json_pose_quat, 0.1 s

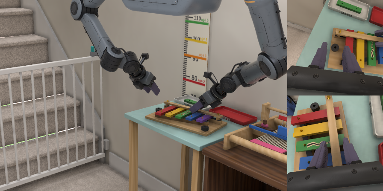R 328 150 55, -11 72 -69, 99 15 0, 38. L 214 302 123, 70 10 -71, 14 -99 0, 38. Base. Camera -933 -908 622, 64 71 -30, 74 -67 1
{"right": {"position": [0.328, 0.150, 0.055], "rotation": [0.300, -0.601, -0.695, -0.256], "gripper": 0.038}, "left": {"position": [0.214, 0.302, 0.123], "rotation": [0.025, -0.922, -0.064, -0.381], "gripper": 0.038}, "base": [0.000, 0.000, 0.000]}

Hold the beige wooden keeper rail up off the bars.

{"right": {"rotation": [0.297, -0.600, -0.697, -0.258], "gripper": 0.000}, "left": {"rotation": [0.029, -0.922, -0.063, -0.382], "gripper": 0.034}}
